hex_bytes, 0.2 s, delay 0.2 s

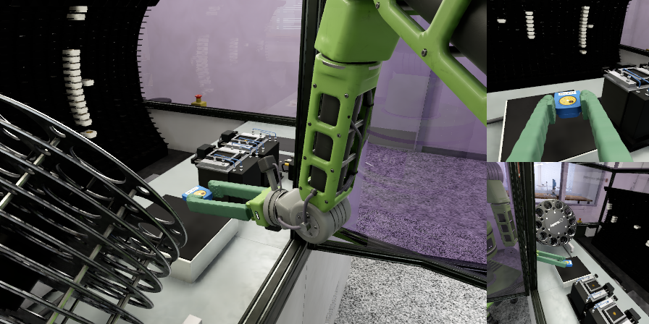R -89 397 726, -67 27 69, 68 -16 72, 44. Camera 547, 0 40 92, 100 1 0

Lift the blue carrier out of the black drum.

75682F8207E780D843DC1
